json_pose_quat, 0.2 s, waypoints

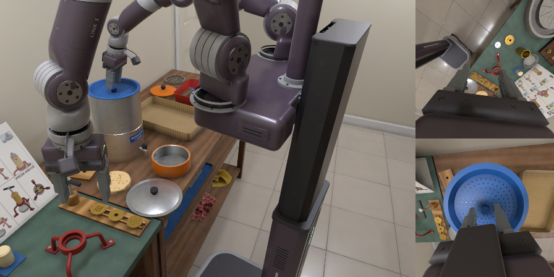R 638 -23 1072, 23 6 -97, 27 -96 0, 42. L 167 506 1149, 0 0 -100, 80 60 0, 66. Base. Camera -257 784 1579, 42 -73 -54, -85 -52 3
{"right": {"position": [0.638, -0.023, 1.072], "rotation": [0.015, -0.983, -0.138, -0.119], "gripper": 0.042}, "left": {"position": [0.167, 0.506, 1.149], "rotation": [0.000, 0.449, 0.893, 0.002], "gripper": 0.066}, "base": [0.000, 0.000, 0.000]}

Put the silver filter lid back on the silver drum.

{"right": {"position": [0.621, -0.015, 1.105], "rotation": [0.017, -0.981, -0.151, -0.119]}, "left": {"position": [0.167, 0.507, 1.149]}}
